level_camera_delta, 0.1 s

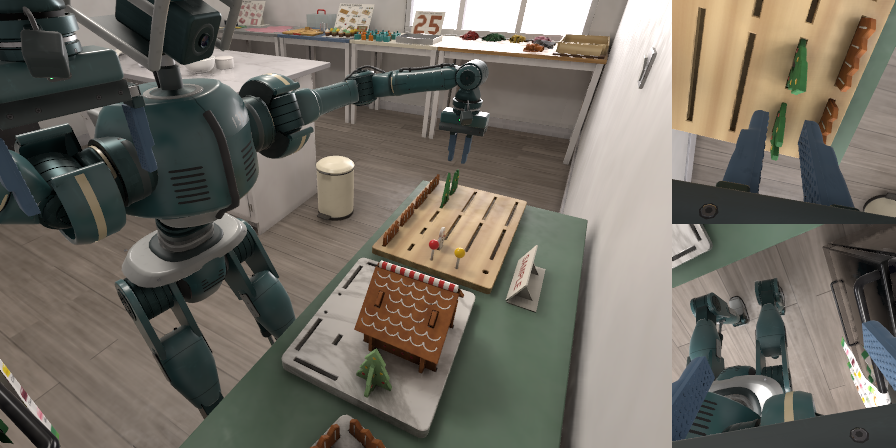R -259 180 363, 0 100 0, -64 0 -77, 110. L 319 421 949, 0 100 -1, -87 0 49, 24. Base. Camera 573, -1 55 83, 100 1 0

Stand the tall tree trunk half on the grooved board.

R500500500 L517519540500505500500
